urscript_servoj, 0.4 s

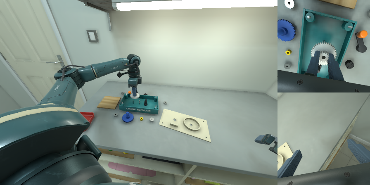R joints 92 52 -86 136 -130 98 -85, 451 -203 153, 69 -18 -70, -26 -96 -1, 110. L joints 88 65 -81 91 -90 97 -35, 477 390 103, 1 -1 -100, 87 49 0, 21. Torso joints 338. Base. Head 39 34. Camera 99 55 445, 65 52 -56, 62 -78 0
servoj([1.6052, 0.9105, -1.4966, 2.3714, -2.2734, 1.7128, -1.4889]) # right
rq_move(0) # right
servoj([1.5436, 1.1360, -1.4161, 1.5843, -1.5750, 1.6918, -0.6134]) # left
rq_move(207) # left
set_torso([0.338])
set_base([0.000, 0.000, 0.0000])
set_head([0.6729, 0.5889])

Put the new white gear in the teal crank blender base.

servoj([1.5199, 1.0599, -1.4217, 1.5625, -1.5915, 1.6661, -0.5617]) # left
rq_move(254) # left
set_base([0.000, 0.000, -0.0001])
set_head([0.6707, 0.5884])
